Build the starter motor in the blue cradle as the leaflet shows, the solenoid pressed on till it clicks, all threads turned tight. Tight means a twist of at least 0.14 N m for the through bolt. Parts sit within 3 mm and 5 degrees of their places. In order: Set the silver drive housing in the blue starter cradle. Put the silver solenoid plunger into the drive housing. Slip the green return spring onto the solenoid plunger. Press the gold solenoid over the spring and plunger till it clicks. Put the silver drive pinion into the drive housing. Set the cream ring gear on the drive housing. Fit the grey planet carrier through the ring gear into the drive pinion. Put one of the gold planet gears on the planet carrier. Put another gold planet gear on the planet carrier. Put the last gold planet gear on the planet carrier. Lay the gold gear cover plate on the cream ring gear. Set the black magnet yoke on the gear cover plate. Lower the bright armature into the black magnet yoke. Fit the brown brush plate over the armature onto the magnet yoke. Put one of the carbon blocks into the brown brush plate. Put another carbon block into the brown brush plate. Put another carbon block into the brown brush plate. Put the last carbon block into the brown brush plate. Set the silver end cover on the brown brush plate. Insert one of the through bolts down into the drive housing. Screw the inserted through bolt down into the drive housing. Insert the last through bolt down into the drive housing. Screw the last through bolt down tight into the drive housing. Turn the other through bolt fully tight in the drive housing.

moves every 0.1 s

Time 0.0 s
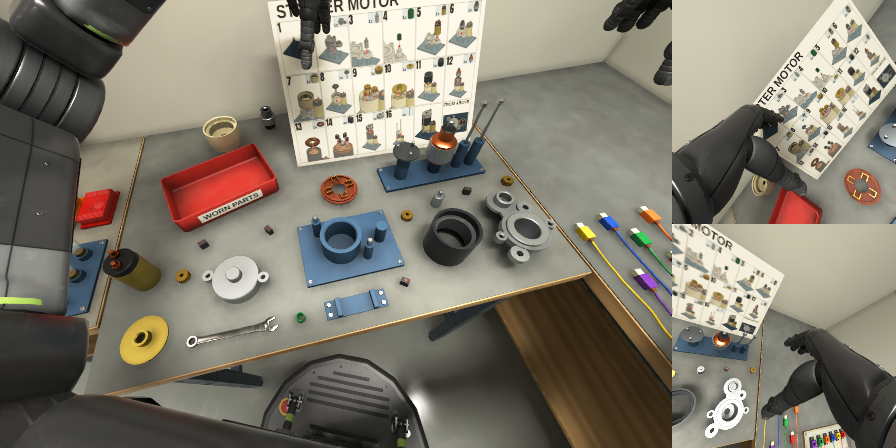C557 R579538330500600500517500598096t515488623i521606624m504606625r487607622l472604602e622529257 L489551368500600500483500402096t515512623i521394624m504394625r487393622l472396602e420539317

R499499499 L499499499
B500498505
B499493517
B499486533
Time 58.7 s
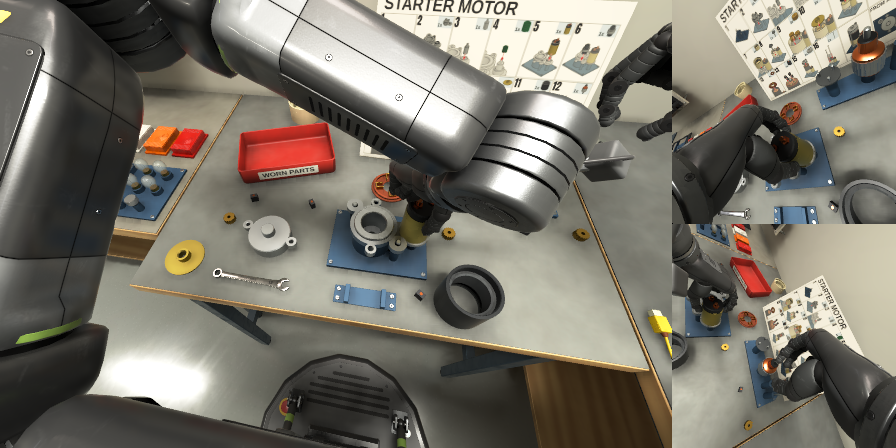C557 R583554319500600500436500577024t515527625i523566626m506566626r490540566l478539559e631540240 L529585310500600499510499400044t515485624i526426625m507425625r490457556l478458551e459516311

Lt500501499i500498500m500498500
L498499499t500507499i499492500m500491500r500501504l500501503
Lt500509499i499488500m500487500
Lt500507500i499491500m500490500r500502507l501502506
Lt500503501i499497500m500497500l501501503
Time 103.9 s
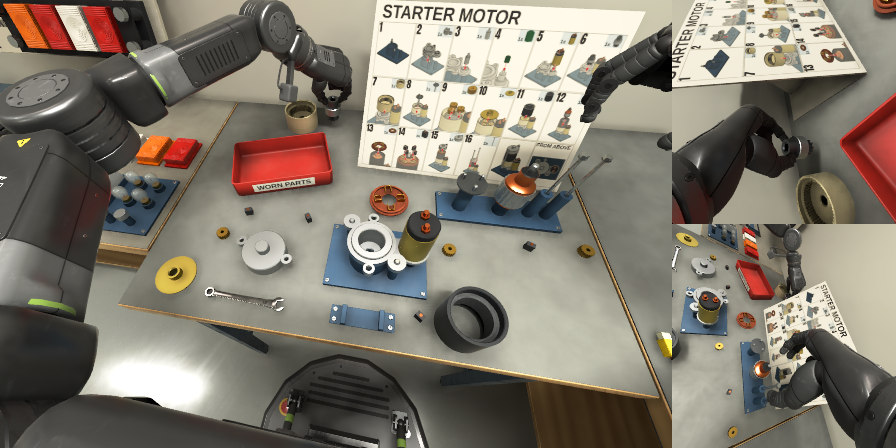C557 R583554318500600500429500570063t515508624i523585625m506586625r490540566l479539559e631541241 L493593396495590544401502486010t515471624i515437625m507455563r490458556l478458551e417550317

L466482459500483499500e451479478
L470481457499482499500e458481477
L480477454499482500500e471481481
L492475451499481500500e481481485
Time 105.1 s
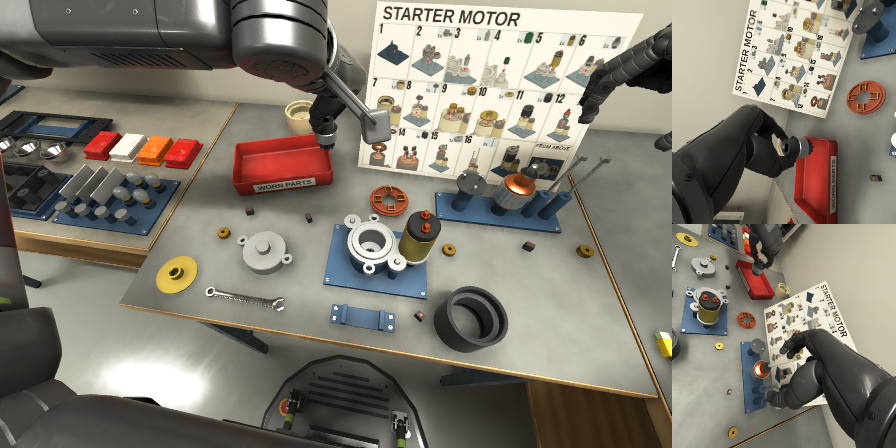C557 R583554318500600500429500570063t515508624i523585625m506586625r490540566l479539559e631541241 L494566340469590531435503424010t515471624i515437625m507455563r490458556l478458551e414522310

L524477453499484500500
L524480452500483500500e553467495
L522488455500482500500e553461485
L521497458499480500500e553462480
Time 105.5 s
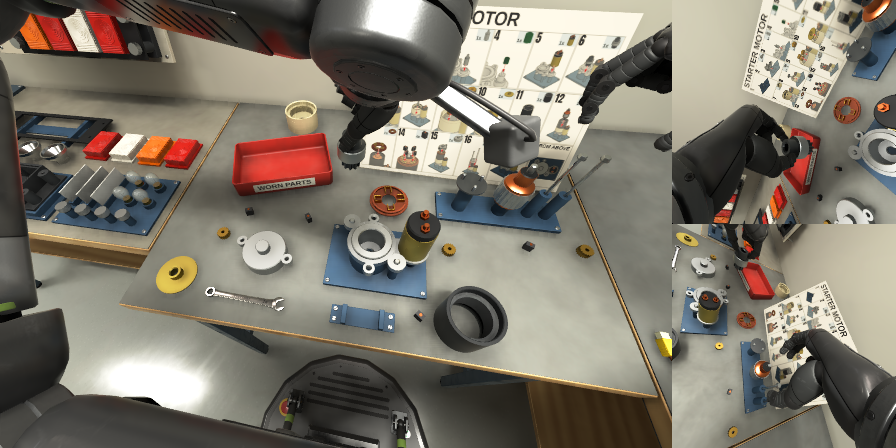C557 R583554318500600500429500570063t515508624i523585625m506586625r490540566l479539559e631541242 L504559320462590522455503411010t516471624i515437625m507455563r490458556l478458551e434508307

L518511464499481500500e550478486
L515527468500483500500e549496495
L510540477500486500500e544510502
L506545486500489500500e536517506
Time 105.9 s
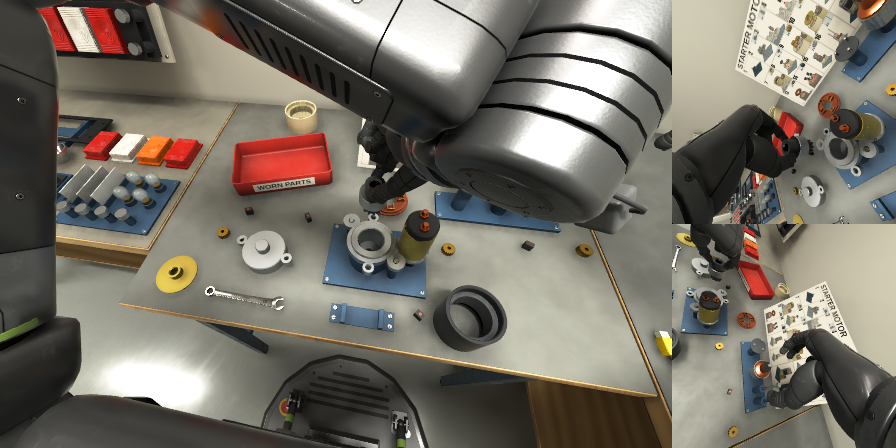C557 R582554319500600500429500570063t515508624i523585625m506586625r490540566l479539559e631541242 L510569307457590513478503402010t516471624i515437625m507455563r490458556l478458551e454504304

L502540493499491500500e526518507
R498498499 L500529496499494500500e518514505
L500516498
L500506499t501480494r499499500
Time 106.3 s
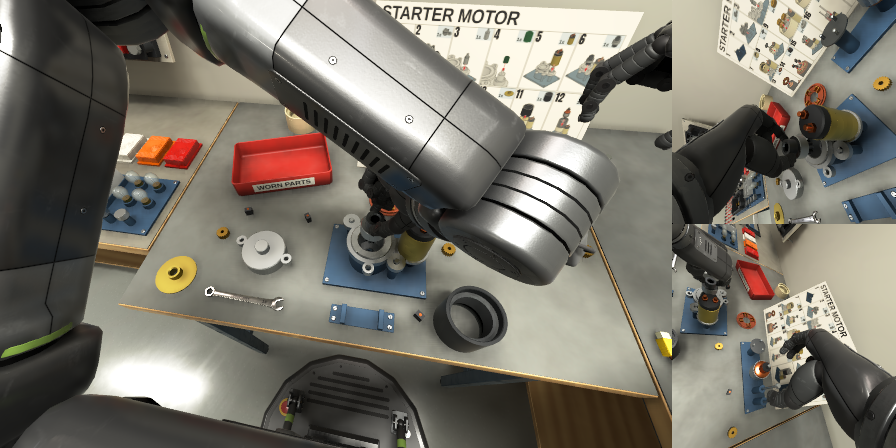C557 R582554318500600500429500570063t515508624i523585625m506586625r490540566l479539559e631541242 L511582305456590508487502401010t516471624i515437625m507455563r490458556l478458551e462509306

hold
hold
hold
L498502500501500499500e501504502
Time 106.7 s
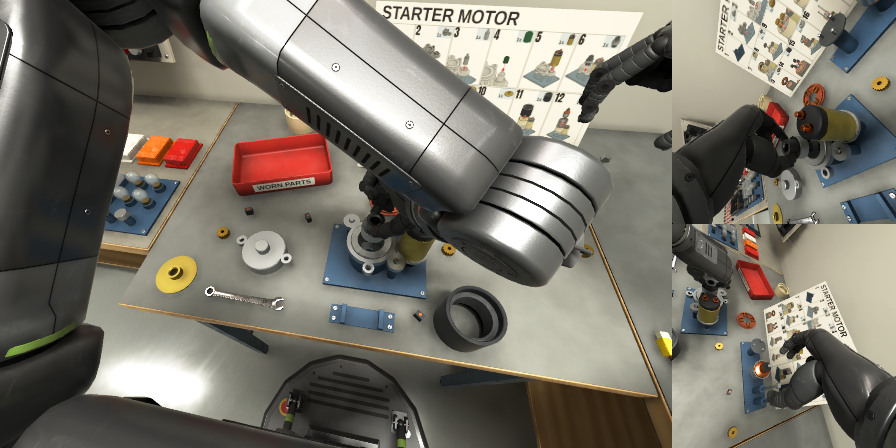C557 R582554319500600500429500570063t515508624i523585625m506586625r490540566l479539559e631541242 L511583305456590508487502401010t515471624i515437625m507455563r490457556l478458551e462510307

L498506500e502511506
L498510500e502516509
L498513499e505518508
L498517499e506522509
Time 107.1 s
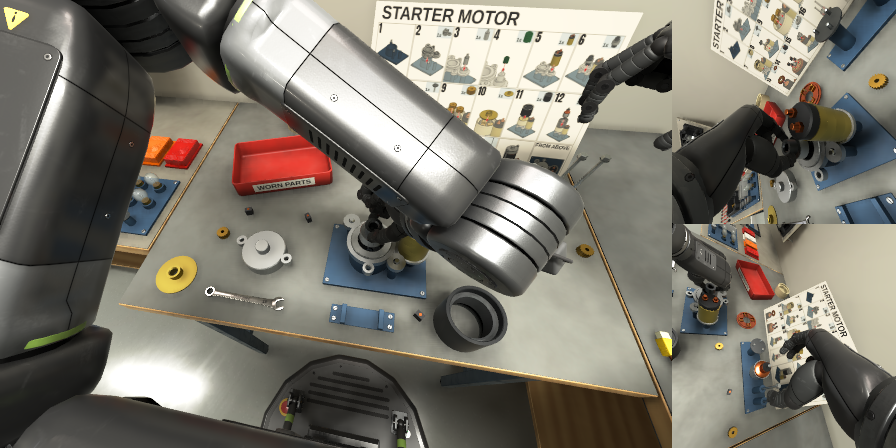C557 R582554319500600500429500570063t515508624i523585625m506586625r490540566l479539559e631541242 L511588306457590508487503401010t515471624i515437625m507455563r490457556l478458551e462515310

L499519499501500500500e507528511
L499516499e505526510
L499510499e503519507
L499504499
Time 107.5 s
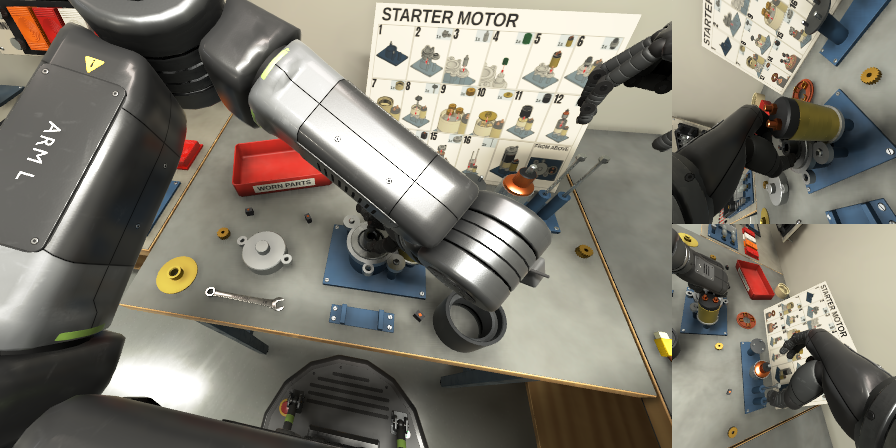C557 R582555319500600500429500570063t515508624i523585625m506586625r490540566l479539559e631541242 L511595306457590509487504401010t515471624i515437625m507455563r490457556l478458551e464525314

hold
hold
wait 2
L499499500t500489497i502511497
Lt500499500i500501500
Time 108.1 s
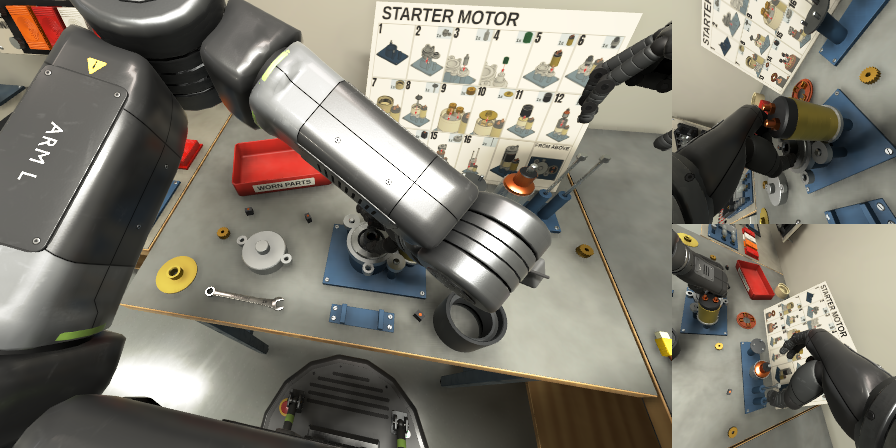C557 R582554319500600500429500570063t515508624i523585625m506586625r490540566l479539559e631541242 L511595306457590509487504401010t515471624i515437625m507455563r490457556l478458551e464526314

Lt500501500i500499500
L499499499t500502500i500499500
Lt500502500i500498500
Lt500503500i500497500
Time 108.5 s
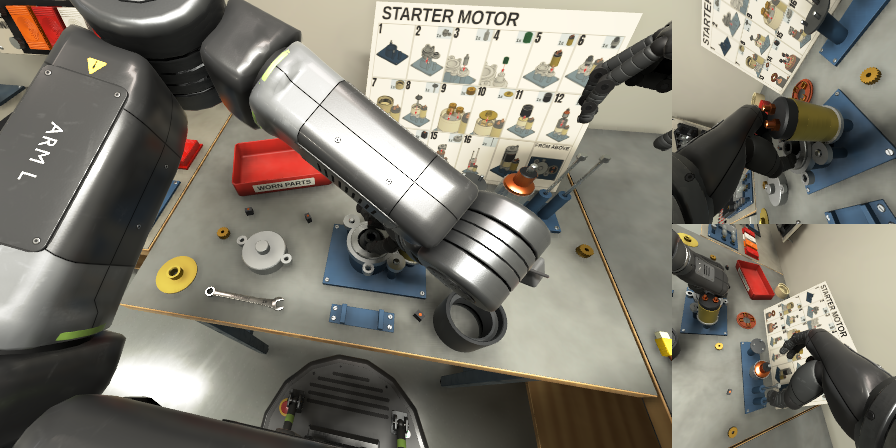C557 R582554319500600500429500570063t515508624i523585625m506586625r490540566l479539559e631541242 L511595306457590509487504401012t515473624i515435626m507455563r490457556l478458551e464526314

Lt500506500i500494500m500500502r500502503l500501503
Li500494500m500501507r500503504
Lt499507500i499493500m500501509r500502506l501502506
Ll500501504
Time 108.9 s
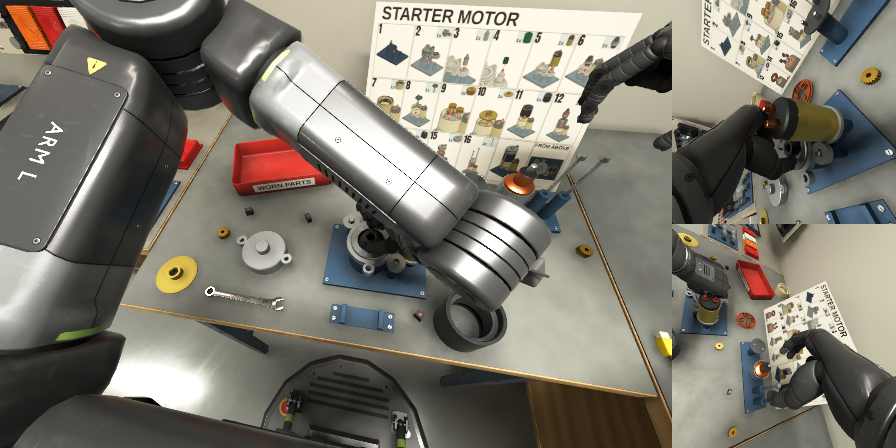C557 R582554319500600500429500570063t515508624i523585625m506586625r490540566l479539559e631541242 L511595306457590509487504401016t515474624i515430625m507456569r490460560l478460554e464526314

L499496499t499506501m499500505l500500503
L498491498t499506501i500502500r500500502l500500502
L498487498r500500502
L499487499t500499500m500500501e499487495
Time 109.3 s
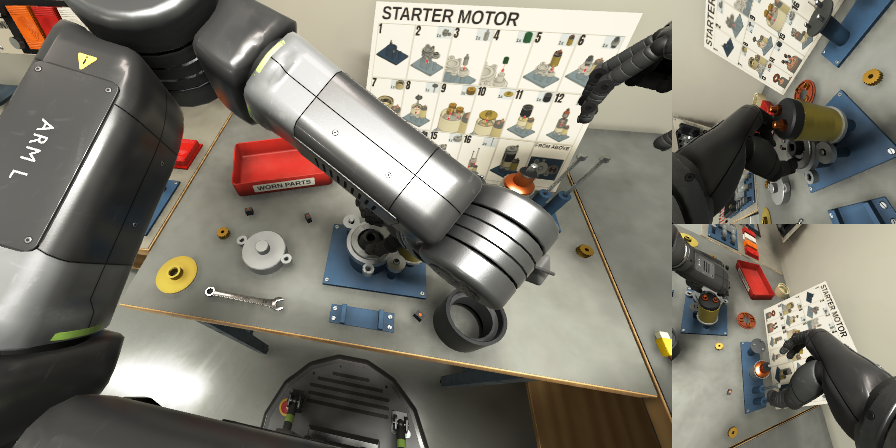C557 R582554319500600500429500570063t515508624i523585625m506586625r490540566l479539559e631541242 L511592306457590509487504401023t514480625i515428625m506457574r490460564l478460558e463524314

L499490500t500496500r500500502l501500501e499487495
L499494500t501496500
Li500501500l501500501
hold
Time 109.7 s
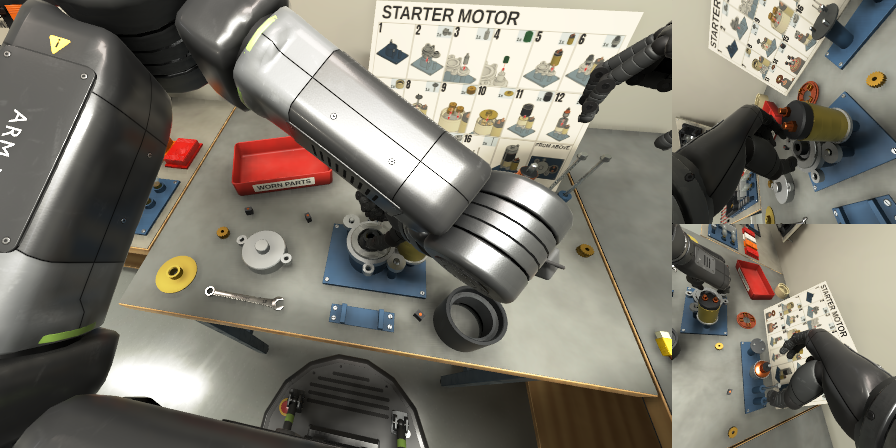C557 R582554319500600500429500570063t515508624i523585625m506586625r490540566l479539559e631541242 L511589306457590509487504401018t515476625i515429625m506457574r490460565l479460559e463521312

Ll500501501
hold
Lt500504500i501495501m500500504
Lt500514502i500484502m499497521
L499499499t500527501i503474501m498476543
Lt500531498i506472498m499445545
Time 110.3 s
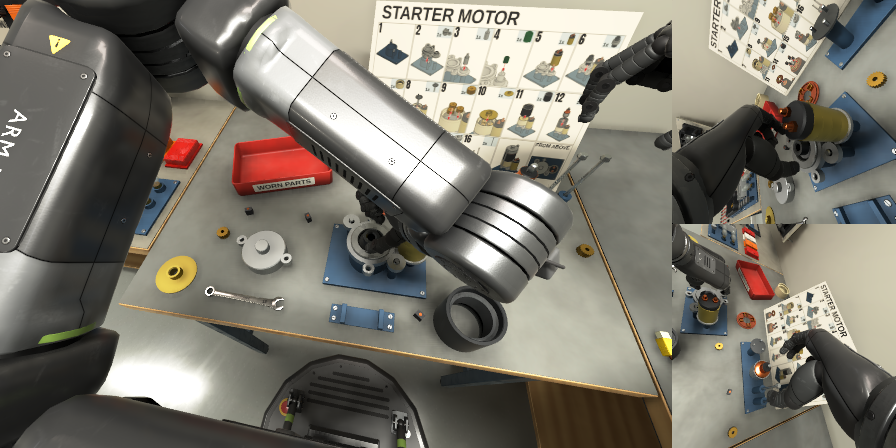C557 R582554319500600500429500570063t515508624i523585625m506586625r490540566l479539559e631541242 L511589306457590509487504401032t515484626i515419627m506457587r490460566l478461560e463521312

Lt500523496i506480496m500446529
Lt500512497i506490497m502459509
Lm502482500
Lm501492500
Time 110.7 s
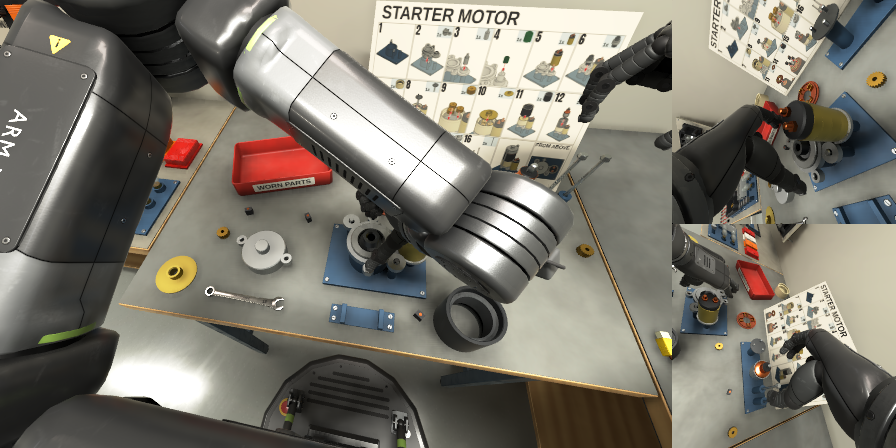C557 R582554319500600500429500570063t515508624i523585625m506586625r490540566l479539559e631541242 L511589306457590509487504401096t515512623i522398625m506399626r490460566l478461560e463521312

Li501496499
L498499501t500497501i500499500m500502500
L495498510500497498500t500496501e493492498
L490497523500494497500t500490503i500504502m500506501r500500498l501499498e484483496
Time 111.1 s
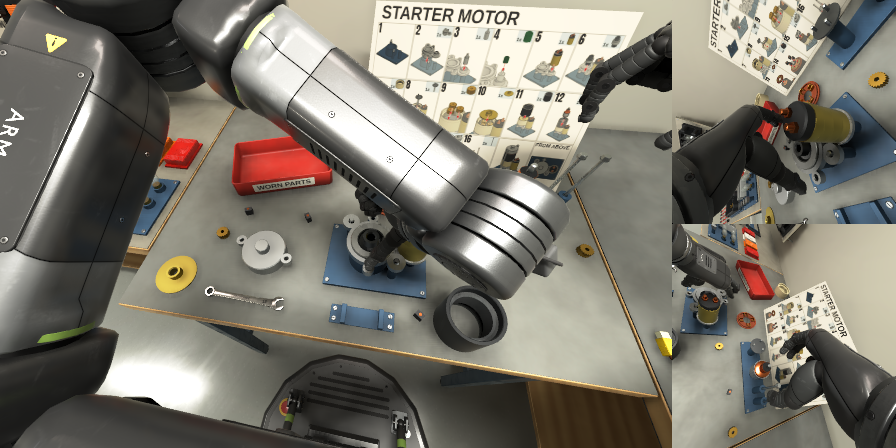C557 R582554319500600500429500570063t515508624i523585625m506586625r490540566l479539559e631541242 L510589307457590508488504401096t515510624i523397625m506396625r490460566l478461560e462520312

L484495537501492495500t500498501i500501500m500501500r500500501l501500500e475477494
L480494546502490494500t500501500i500499500r500500501e469485498
L478493551502489493500t500504499e466496502
L478493553502488493500
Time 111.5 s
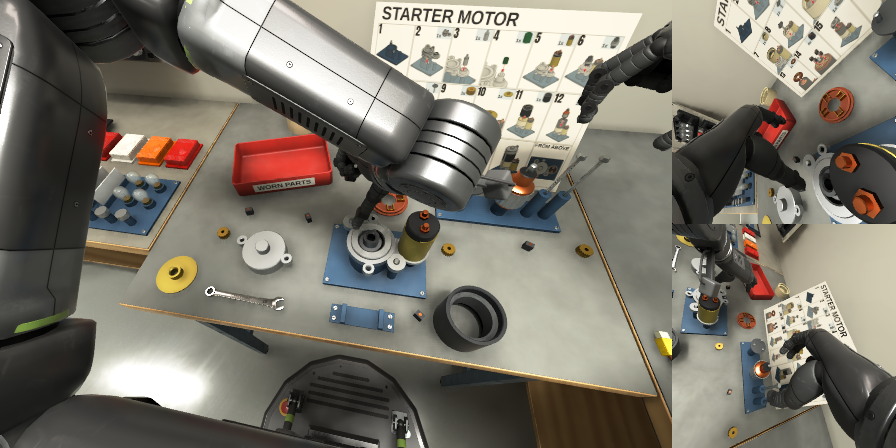C557 R582554319500600500429500570063t515508624i523585625m506586625r490540566l479539559e631541242 L504588325464593504502506400095t515508624i523399626m506397625r490460566l479461560e449514312

L478493553502488494500
L478493553502488494500
L478493553502489493500
L478493553502489493500e483506502
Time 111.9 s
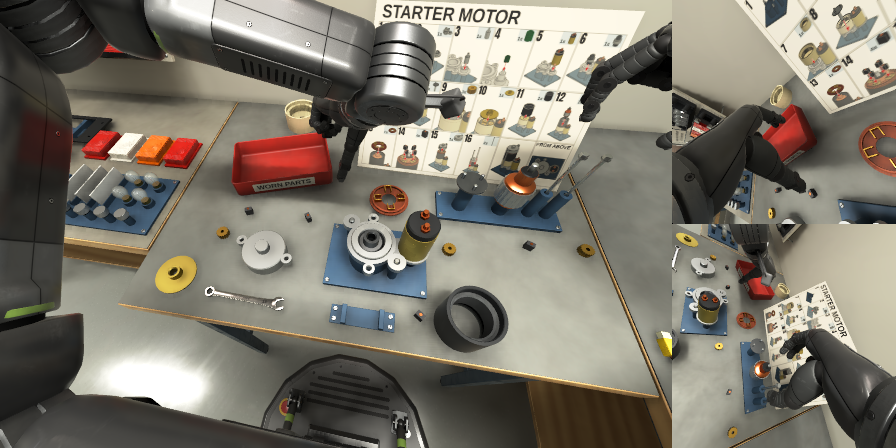C557 R582554318500600500429500570063t515508624i523585625m506586625r490540566l479539559e631541242 L495585347472596501520506402096t515510624i523398626m506397625r490460566l479461560e438517313

L478493553502488493500e486509503
L478493552502488493500e491513505
L478494552502488494500e494516506
L478494553503489494500e500514506
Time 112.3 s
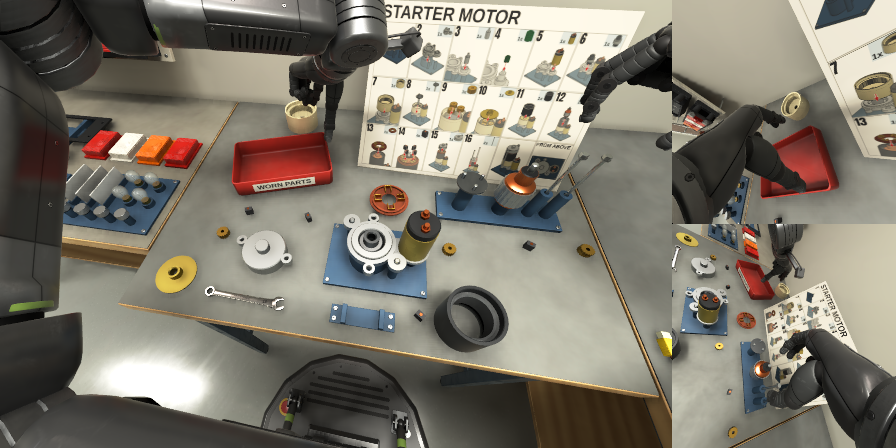C557 R583554318500600500429500570063t515508624i523585625m506586625r490540566l479539559e631541241 L487583369481598498537505407096t515510624i523398626m506397625r490460566l479461560e434522315

L478493552503489493500e504512506
L478494552502488493500
L479500551502487493500
L480510548503486492500
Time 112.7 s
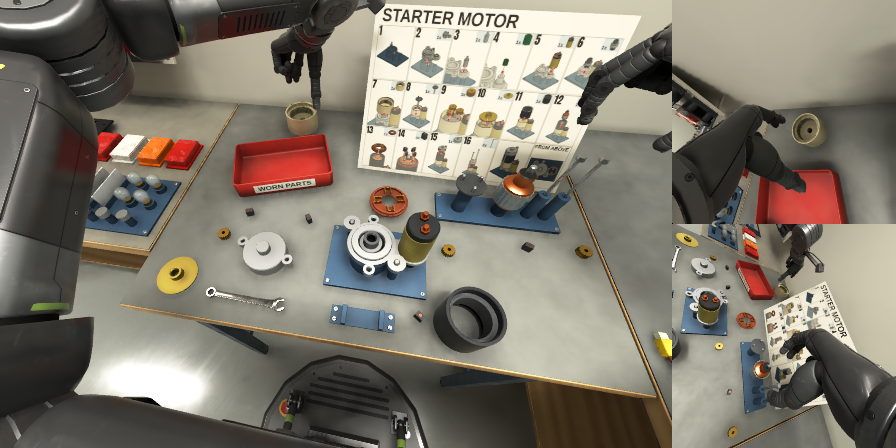C557 R583555319500600500429500570063t515508624i523585625m506586625r490540566l479539559e631542242 L479582391491600498553503415096t515510624i523398626m506397625r490460566l479461560e437529318

L485525538503488493500
L490535525502491494500
L495534512502494496500
L498524504502496498500
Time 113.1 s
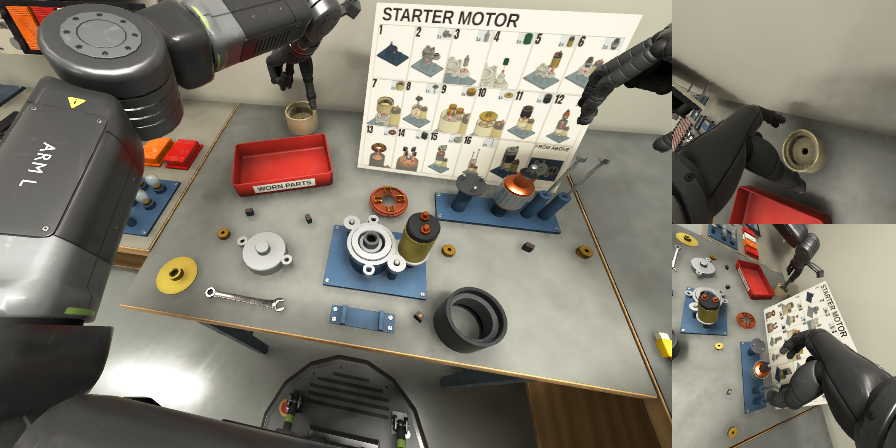C557 R583555318500600500429500570063t515508624i523585625m506586625r490540566l479539559e631541241 L474594403499600499565500424096t515510624i523398626m506397625r490460566l479461560e443540320

L500511500
hold
L499499499
hold
hold
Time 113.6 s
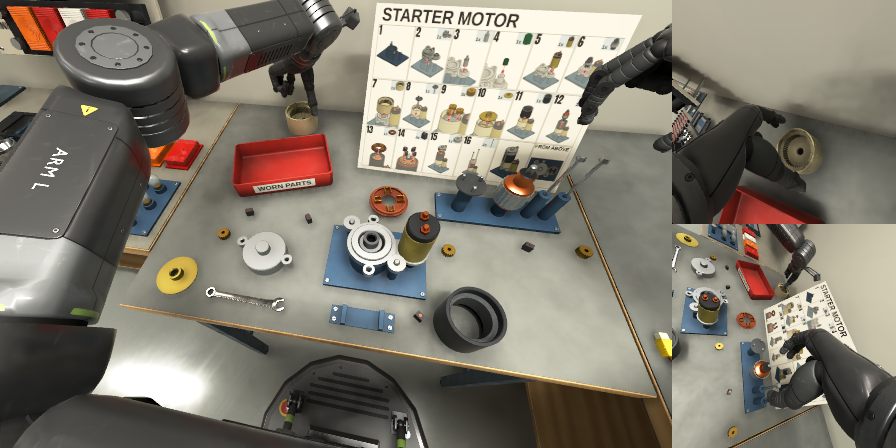C557 R583555318500600500429500570063t515508624i523585625m506586625r490540566l479539559e631541241 L474598404499600500566500425096t515510624i523398626m506397625r490460566l479461560e443541321

L498505499e501500500
L498511499500500499500
L499515499
L499515499
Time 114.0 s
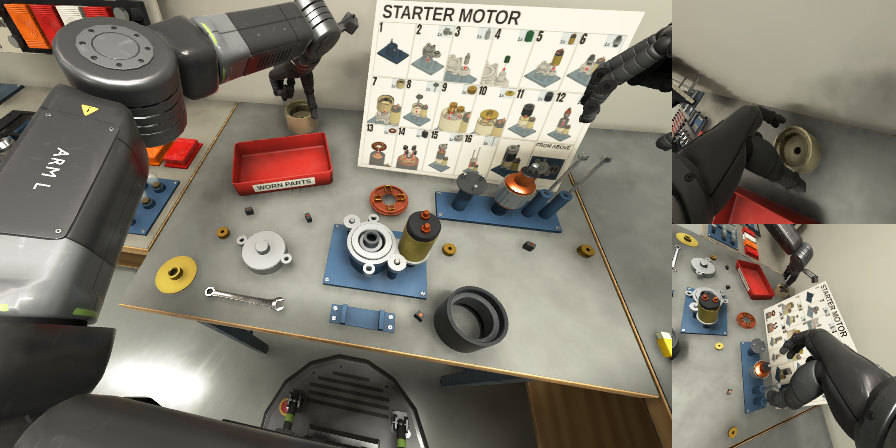C557 R583554318500600500429500570063t515508624i523585625m506586625r490540566l479539559e631541241 L474601403500600500566500425096t515510624i523398626m506397625r490460566l479461560e443542320

L499513499
L499509499
hold
hold
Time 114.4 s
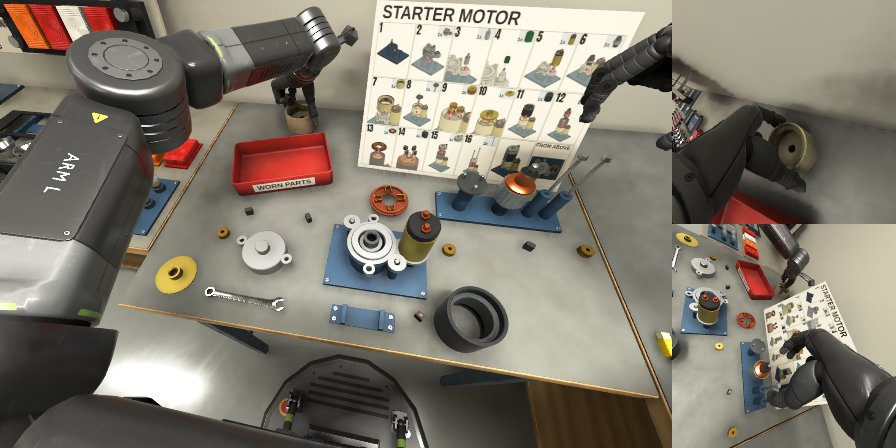C557 R583554318500600500429500570063t515508624i523585625m506586625r490540566l479539559e631541241 L474605403500600500566500424096t515510624i523398626m506397625r490460566l479461560e443544321

hold
Lt500494501i500502500m500505500
hold
Lt500494500m500505500
Lt500497500i501494498m500505500
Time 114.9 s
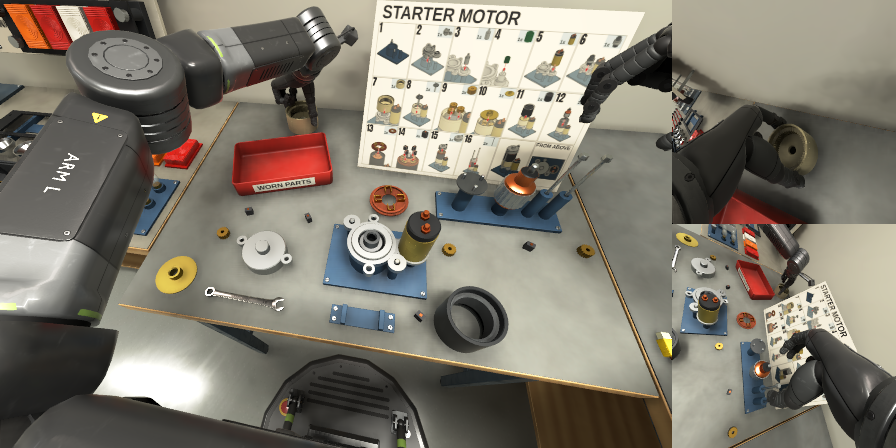C557 R583554318500600500429500570063t515508624i523585625m506586625r490540566l479539559e631541241 L474605403500600500566500425086t515504625i523404627m506402625r490460566l479461560e443544321

Lt500497500m500505500
Lt500496500m500505500
Lt500496500m500505500
Lt500496500m500505500
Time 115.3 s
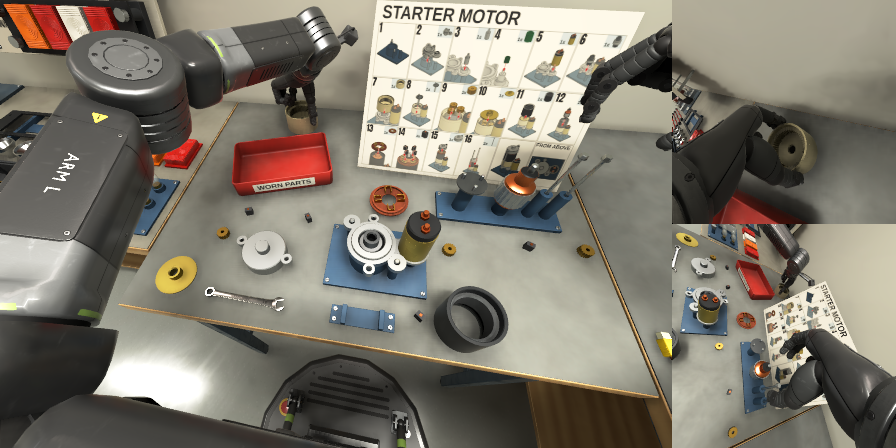C557 R583554318500600500429500570063t515508624i523585625m506586625r490540566l479539559e631541241 L474605403500600500566500425080t515500625i524400626m506408625r490460566l479461560e443544321

Lt500501500m500501500
Lt500493501i500499500m500503500r500500499l500500499
Lt500484501i500504501m500507500r500500497l500500497
Lt501476500i499507502m500511499
Lt500479500m500512499r500500497
Lt500481499m500513498r500500497l501499497
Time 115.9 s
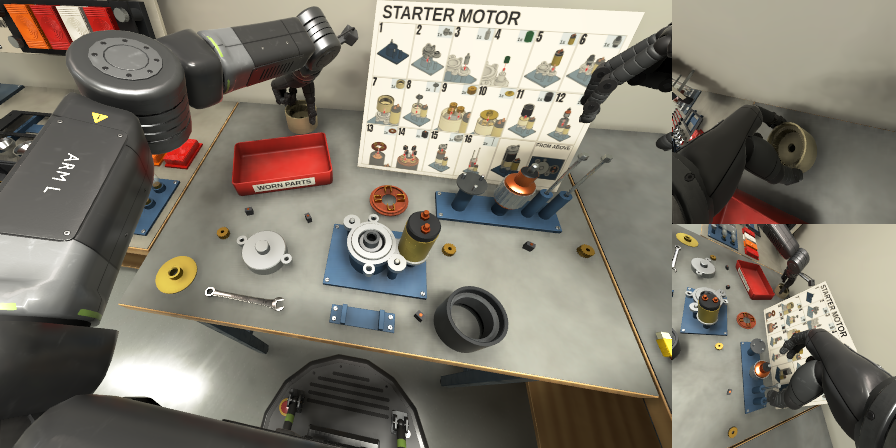C557 R583554318500600500429500570063t515508624i523585625m506586625r490540566l479539559e631541241 L474605403500600500566500425076t516496625i523403627m506408625r490460563l479461557e443544321

hold
Li500505501m500513499r500500497
Lt500480499m500512499r500499497l500500498
L499497498
L499488498m500511499r500499497l500500498
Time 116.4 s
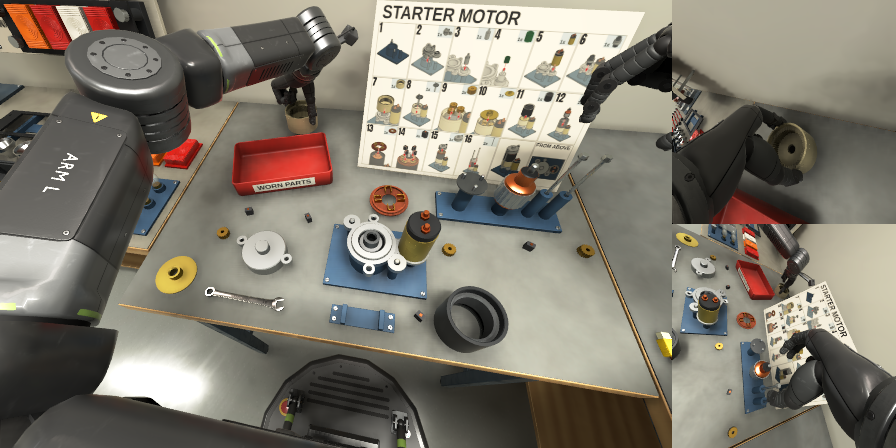C557 R583554318500600500429500570063t515508624i523585625m506586625r490540566l479539559e631541241 L474605403500600500566500425076t515497625i523404627m506409625r490459559l479460553e443544321

L499477497500501500500
L502464490500503500500
L505458481500504500500r500499499l500499499e487472495
L511462469500505500500e483470493
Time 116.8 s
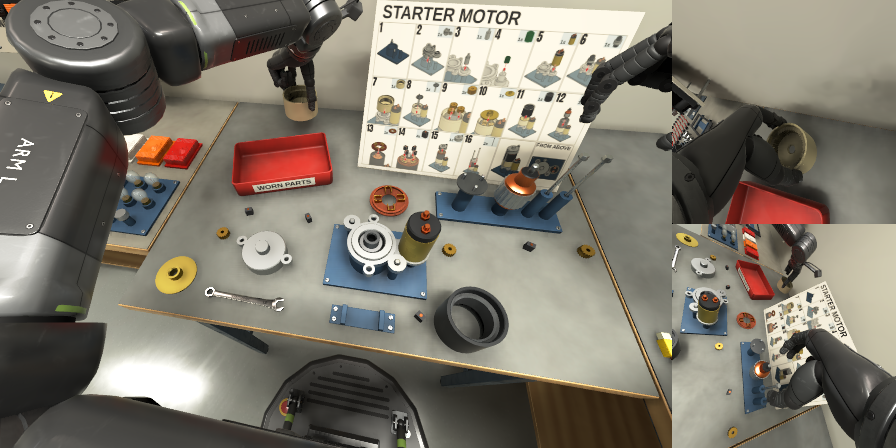C557 R583554318500600500429500570063t515508624i523585625m506586625r490540566l479539559e631541241 L476591398500600500562500422076t515497625i524404627m506409625r490458557l478460552e439536319

L514473458499506500500e479473491
L517486451499506500500r500499499l500499499
L517492449500506500500
L518496448500506500500
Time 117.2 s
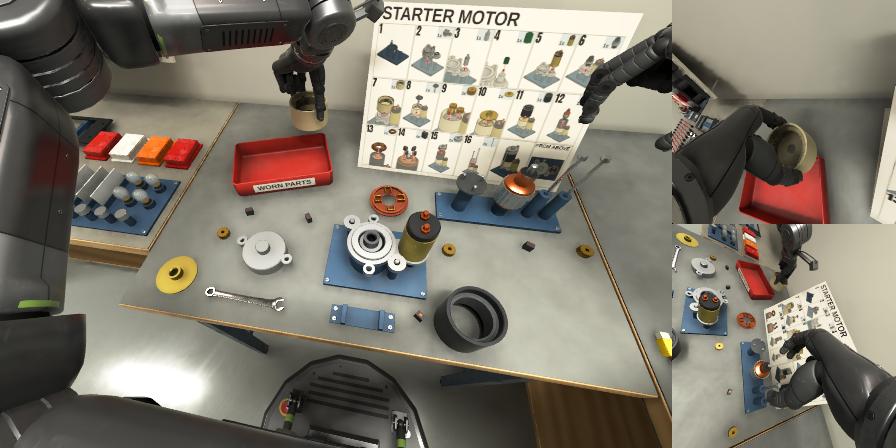C557 R583554318500600500429500570063t515508624i523585625m506586625r490540566l479539559e631541241 L482586381500600501556501417076t515497625i524404627m506409625r490458556l478459551e430528316

L518496448499506500500
L519496447499506500500e497488495
L519496448499505500500e500487495
L519496448499505499500e505488496
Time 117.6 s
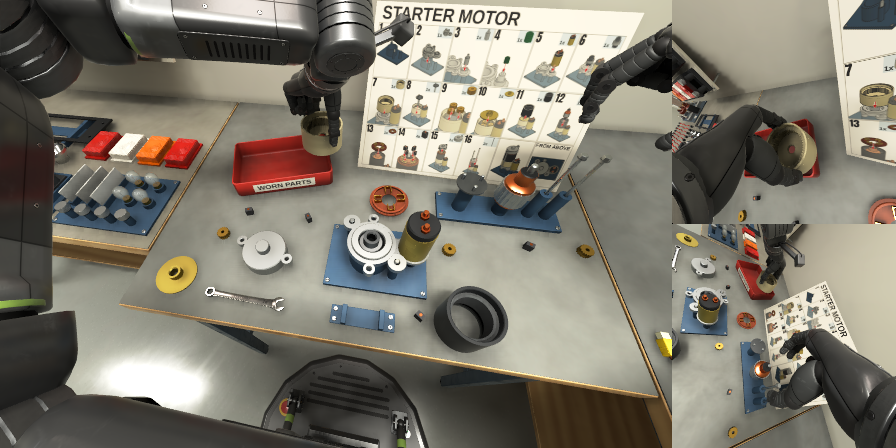C557 R583554318500600500429500570063t515508624i523585625m506586625r490540566l479539559e631541241 L491584358500600501549501413076t515497625i524404627m506409625r490457556l478458551e428523314

L519496447499506499500
L519496447500506500500
L519496448500506500500
L519496448499506500500
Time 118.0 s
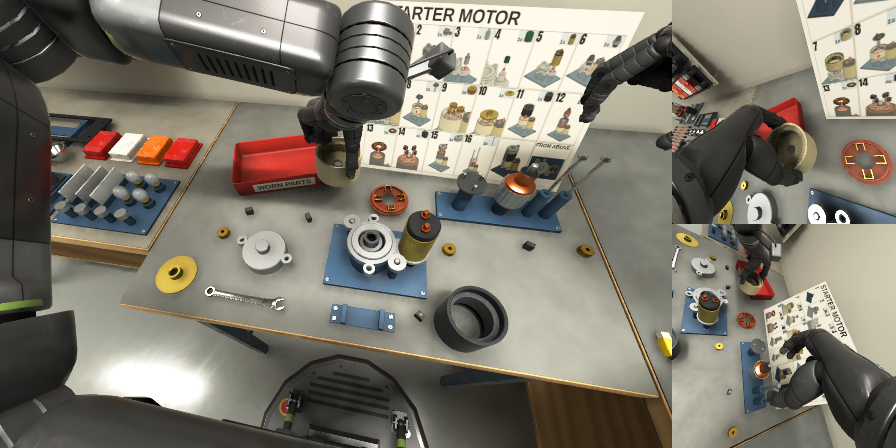C557 R583554318500600500429500570063t515508624i523585625m506586625r490540566l479539559e631541242 L499583336500600501541501409076t515497625i524404627m506409625r490457556l478458551e431519313

L519496448499505500500e521490498
L519496448499505500500e524488497
L518496449499506500500e527489496
L517496451500506500500e529490495
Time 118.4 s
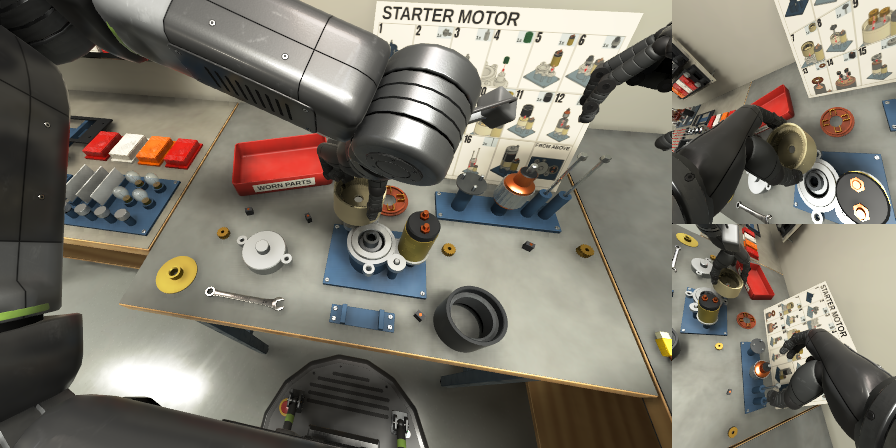C557 R583554318500600500429500570063t515508624i523585625m506586625r490540566l479539559e631541242 L506582318500600500535500406076t515497625i524404627m506409625r490457556l478458551e440514312

L515498456500505500500e529492495
L511503469
L505508483499502500500
L501507493
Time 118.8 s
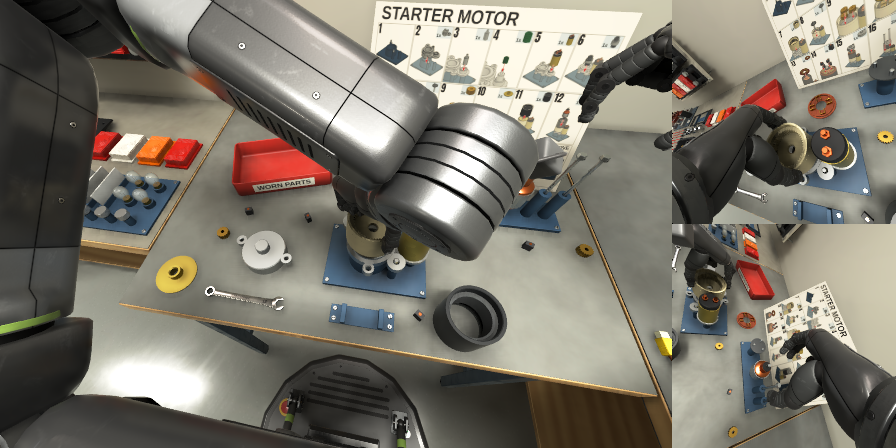C557 R582554319500600500429500570063t515508624i523585625m506586625r490540566l479539559e631541242 L511584305500600500530500404076t515497625i524404627m506409625r490457556l478458551e449513311

hold
hold
hold
hold
L499502500501500498500
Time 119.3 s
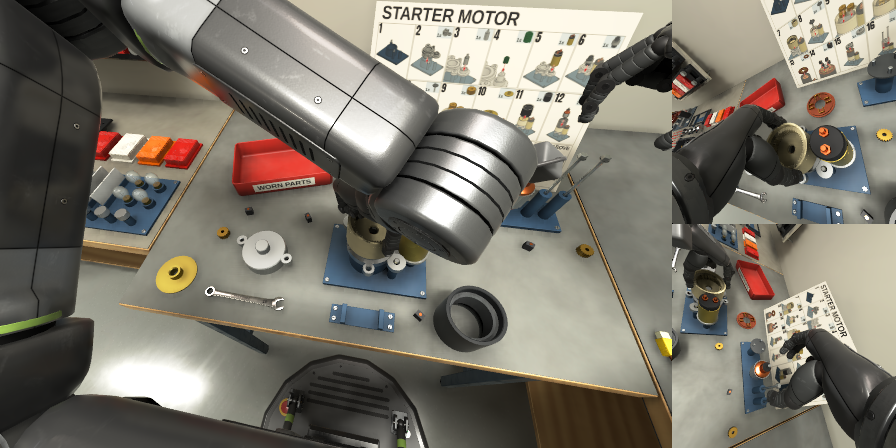C557 R582554319500600500429500570063t515508624i523585625m506586625r490540566l479539559e631541242 L511584305500600500530500404076t515497625i524404627m506409625r490457556l478458551e450513311

L498505501501500497500
L498508501
L498508500
L499508499
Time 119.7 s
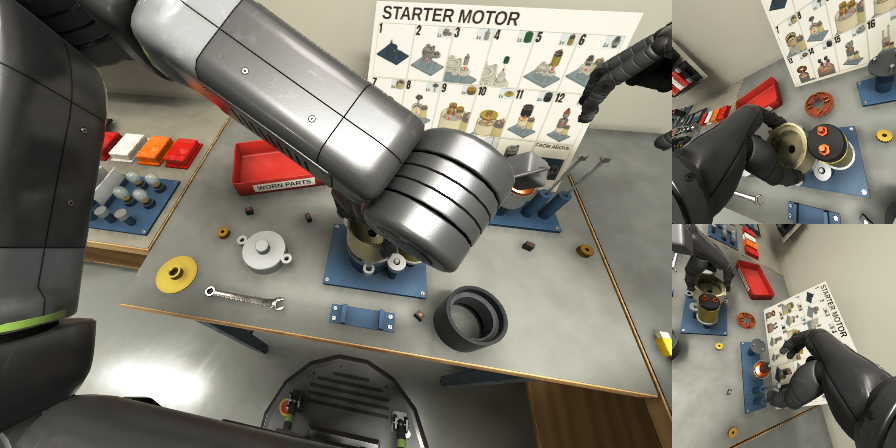C557 R582554319500600500429500570063t515508624i523585625m506586625r490540566l479539559e631541242 L511587305502600501530500404076t515497625i524404627m506409625r490457556l478458551e450515312

L499507499i499503500
L499504499
hold
hold
hold
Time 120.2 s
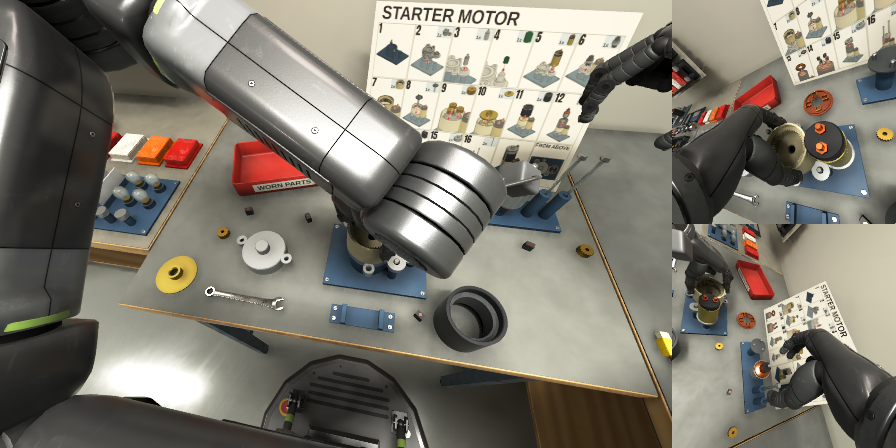C557 R582554319500600500429500570063t515508624i523585625m506586625r490540566l479539559e631541242 L511589305502600501530500404076t515497625i523403627m506408625r490457556l478458551e450516313

L499499499t501489501i500502501m500506500
Lt500501500i500499500m500501500
Lm500499500
Lt500502500i500498500m500499500
Lt500502500m500498500
Lt500502500m500497500
Lt500507500i500496499m500492500r500500503l500501503
Li500493498r500501504
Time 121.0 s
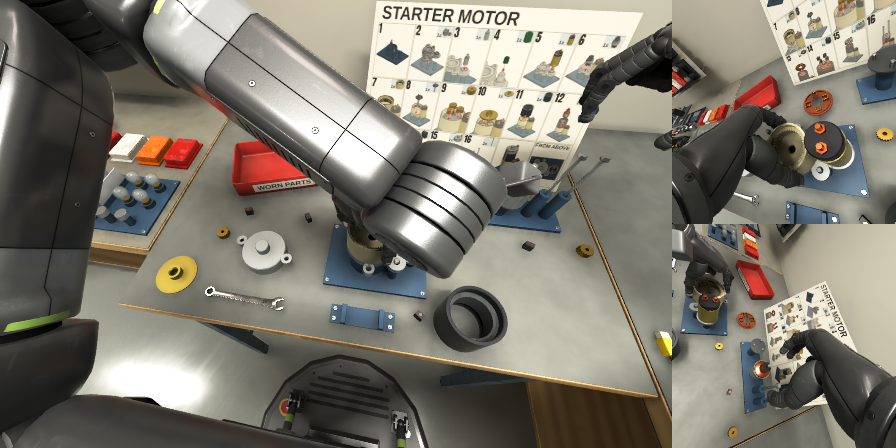C557 R582554319500600500429500570063t515508624i523585625m506586625r490540566l479539559e631541242 L511589305502600501530500404084t515502625i523402627m506404625r490457556l478459551e450516313

Li500492498r500502507l501502506
Lt500502500l500501504
L499495499m501499500r499500504l500500503
L499488499r500500502l500500502
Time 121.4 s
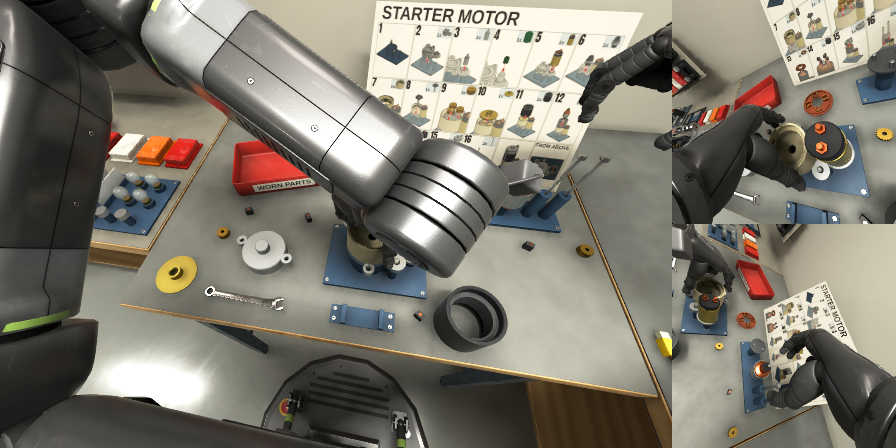C557 R582554319500600500429500570063t515508624i523585625m506586625r490540566l479539559e631541242 L511589305502600501529500404095t515508624i523396625m506399625r490459563l478460557e450516312

L499482500i500499500r500500502
L499481500i500501500
L499485499i500502501r500500502l501500501
L498492499i500503501
